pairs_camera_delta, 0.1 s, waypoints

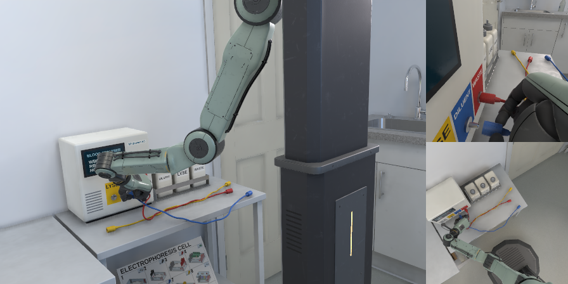R -298 214 1421, -24 75 62, 85 -15 51, 4, tips 22 39 128, 24 70 130, 8 55 73, -13 52 65. Base. Camera 550, -5 -98 -21

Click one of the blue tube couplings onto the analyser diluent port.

position x=+1 y=+3 z=+3 rotation rx=-0.1 ry=-0.9 rz=-0.1 grip=-4 thumb thumb_x=+2 thumb_y=+11 thumb_z=-5 index index_x=+2 index_y=-11 index_z=-5 middle middle_x=+0 middle_y=-1 middle_z=+1 ring ring_x=+0 ring_y=+0 ring_z=+1 | base forward=+1 left=+0 turn_left=+0.0
